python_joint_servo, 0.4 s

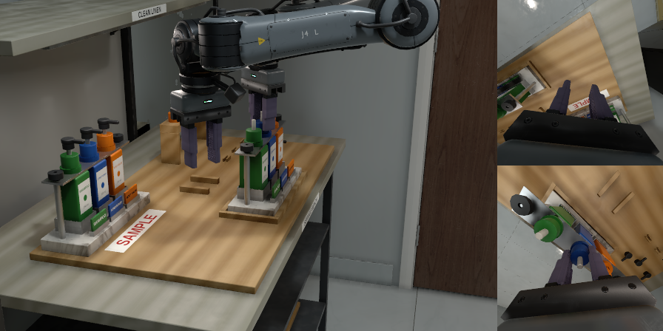R joints -9 4 -56 96 70 -85 113, 237 -27 185, 0 0 -100, 81 -59 0, 33. L joints -23 -5 19 111 -59 -87 1, 262 273 201, 0 0 -100, 62 79 0, 37. Torso joints 786. Base. Camera -142 1289 580, 28 -90 -34, -95 -30 0
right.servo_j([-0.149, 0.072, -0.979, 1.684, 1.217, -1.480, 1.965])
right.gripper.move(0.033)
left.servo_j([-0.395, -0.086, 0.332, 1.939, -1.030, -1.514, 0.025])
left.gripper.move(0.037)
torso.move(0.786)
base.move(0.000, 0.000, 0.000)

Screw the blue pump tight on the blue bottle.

right.servo_j([-0.147, 0.071, -0.981, 1.682, 1.222, -1.481, 2.113])
right.gripper.move(0.025)
